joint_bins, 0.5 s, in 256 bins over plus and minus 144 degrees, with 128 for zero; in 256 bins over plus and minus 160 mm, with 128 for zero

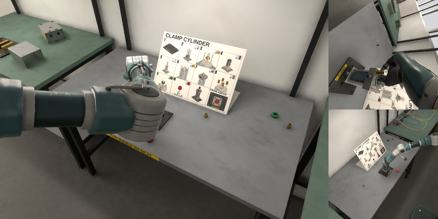R joints 60 35 -81 76 72 -29 -52, 662 -66 192, 51 -9 -85, 18 98 0, 1, tips 15 35 124, 16 59 125, 7 44 70, -9 40 62, -21 39 56. Torso joints 899. Base. Camera 56 -583 771, 61 42 -67, 52 -85 -6

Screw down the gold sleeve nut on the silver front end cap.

119 120 139 132 85 105 177 0 128 128 128 128 128 128 128 128 124 127 129 125 127 129 125 128 128 128 128
